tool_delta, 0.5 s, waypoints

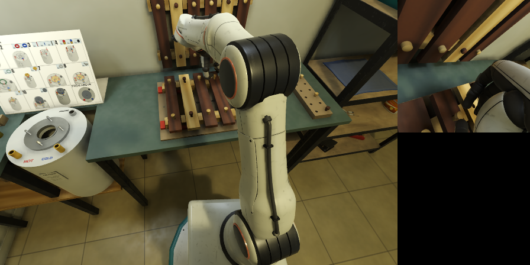R 80 536 716, 13 99 -5, 70 -6 71, 10, tips 24 44 155, 25 90 157, 9 62 104, -14 55 91, -31 57 82. Camera 603, 0 82 58, 100 0 0

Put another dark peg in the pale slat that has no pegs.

R424534477500500500499t500501500i500500500m500501502r500501503l501499503
